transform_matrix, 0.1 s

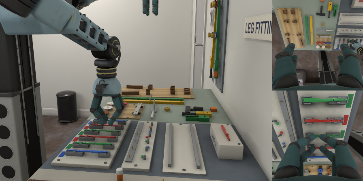R 327 -210 48, -1 0 -100, -100 1 1, 8, tips 19 -12 131, 19 12 131, -19 12 131, -19 -13 131. L 434 125 391, 0 0 -100, 0 -100 0, 112, tips 19 66 131, 19 -66 131, -19 -66 131, -19 66 131. Base. Camera 515 -957 316, -13 97 -23, 99 13 -1
right matrix: -0.010 -1.000 -0.006 0.327 -1.000 0.010 -0.002 -0.210 0.002 0.006 -1.000 0.048; gripper: 0.008; thumb: 0.019 -0.012 0.131; index: 0.019 0.012 0.131; middle: -0.019 0.012 0.131; ring: -0.019 -0.013 0.131
left matrix: 1.000 0.000 -0.001 0.434 0.000 -1.000 0.002 0.125 -0.001 -0.002 -1.000 0.391; gripper: 0.112; thumb: 0.019 0.066 0.131; index: 0.019 -0.066 0.131; middle: -0.019 -0.066 0.131; ring: -0.019 0.066 0.131
base: 0.000 0.000 0.000

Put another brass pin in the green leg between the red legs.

right matrix: -0.012 -1.000 0.000 0.386 -1.000 0.012 -0.002 -0.227 0.002 0.000 -1.000 0.042
